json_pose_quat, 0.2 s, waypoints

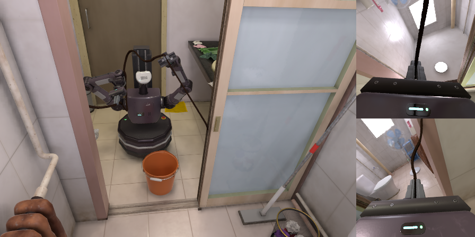R 473 -176 772, 97 -6 -24, -15 -90 -41, 4. L 576 142 1112, 89 -18 42, -5 88 48, 4. Camera 1818 22 1556, -82 13 -56, 13 99 4
{"right": {"position": [0.473, -0.176, 0.772], "rotation": [0.115, -0.764, 0.191, -0.605], "gripper": 0.004}, "left": {"position": [0.576, 0.142, 1.112], "rotation": [0.829, 0.200, 0.500, 0.148], "gripper": 0.004}}

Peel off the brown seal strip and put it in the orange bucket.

{"right": {"position": [0.477, -0.163, 0.771], "rotation": [0.087, -0.768, 0.173, -0.611], "gripper": 0.000}, "left": {"position": [0.576, 0.140, 1.113], "rotation": [0.830, 0.200, 0.499, 0.150], "gripper": 0.000}}
